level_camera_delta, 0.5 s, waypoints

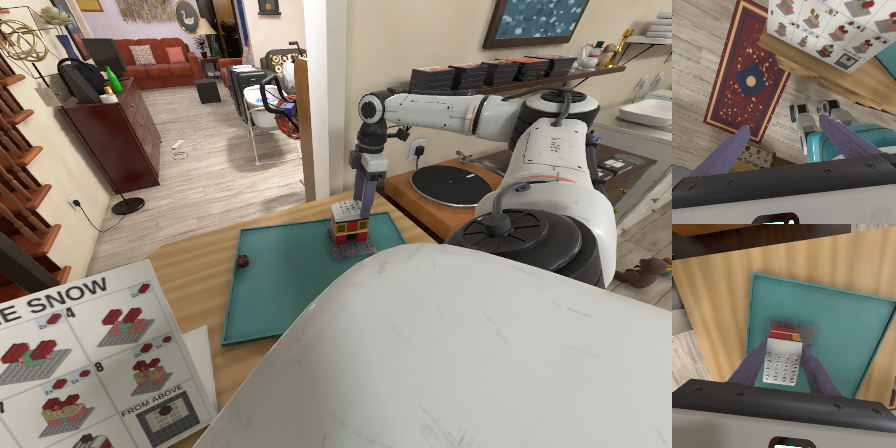R 71 407 561, -6 100 -1, 21 0 -98, 62. L -301 150 -210, 0 100 0, 50 0 87, 128. Base. Head -60 40. Camera 533, 0 65 76, 100 0 0

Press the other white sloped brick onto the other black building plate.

R500504499500500500515 L500501499 B500500500 E500500
